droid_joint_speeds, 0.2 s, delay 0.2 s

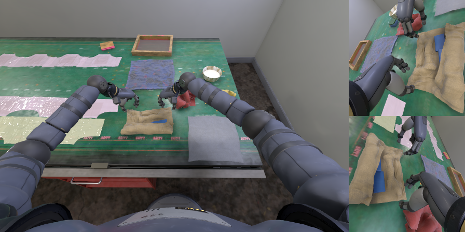R joints 57 9 -66 59 66 -56 -25, 608 35 901, -2 -6 -100, 42 90 -6, 47, tips 15 16 125, 23 78 126, 6 78 125, -10 40 66, -21 39 59. L joints 41 37 -41 78 64 -65 -25, 595 235 909, -8 8 -99, -69 72 11, 47, tips 15 -16 125, 24 -77 125, 6 -78 125, -10 -40 66, -22 -39 59. Torso joints 804. Base. Head 0 55. Camera 122 0 1504, 57 0 -82, 0 -100 0

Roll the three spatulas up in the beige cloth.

[0.02, -0.10, 0.09, -0.27, 0.30, -0.05, -0.66, 0.51, 0.000, 0.000, 0.000, 0.000, 0.000, 0.000, 0.000, 0.000, 0.000, 0.000, 0.000, 0.000, 0.000, 0.000, 0.000, 0.07, -0.07, 0.04, -0.29, 0.43, -0.12, -0.90, 0.51, 0.000, 0.000, 0.000, 0.000, 0.000, 0.000, 0.000, 0.000, 0.000, 0.000, 0.000, 0.000, 0.000, 0.000, 0.000, 0.000, 0.000, 0.000, 0.00, 0.00, 0.00]
